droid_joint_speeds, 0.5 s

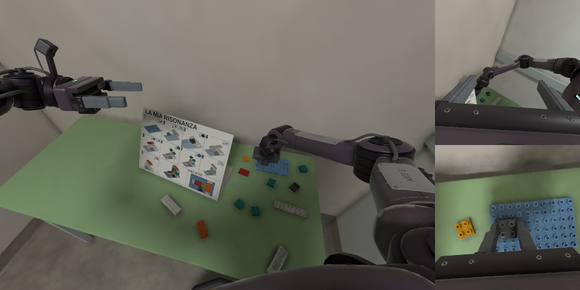R joints 59 47 -89 65 -44 -26 -49, 593 -388 27, 34 -20 -92, -51 -86 0, 33. L joints 82 51 -73 85 -34 66 -98, 536 69 517, -21 -98 -7, -94 18 30, 110. Torso joints 781. Base. Head -16 48. Camera 132 -22 750, 64 -18 -75, -28 -96 0

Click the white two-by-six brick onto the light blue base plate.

[0.02, 0.03, 0.02, 0.06, -0.04, -0.02, 0.02, 0.63, 0.00, 0.00, 0.00, 0.00, 0.00, 0.00, 0.00, 0.00, 0.000, 0.000, 0.000, 0.000, 0.00, 0.00]
